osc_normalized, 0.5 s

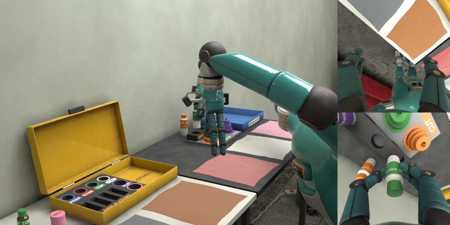R 424 -555 123, 18 2 -98, -14 99 0, 27, tips 0 -24 145, 12 19 147, -12 23 146. L 502 208 247, 0 0 -100, 0 -100 0, 126, tips 0 75 145, 12 -74 147, -12 -74 147. Base. Camera 708 1255 597, -8 -97 -24, -100 9 -3

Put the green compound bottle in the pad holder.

[-0.215, -0.231, -0.017, 0.000, 0.000, 0.000, 0.80, 0.000, 0.000, 0.000, 0.000, 0.000, 0.000, 0.000, 0.000, 0.000, 0.000, 0.000, 0.000, 0.000, 0.000, 0.000, -1.00, 0.000, 0.000, 0.000, 0.000, 0.000, 0.000, 0.000, 0.000, 0.000, 0.000, 0.000, 0.000]
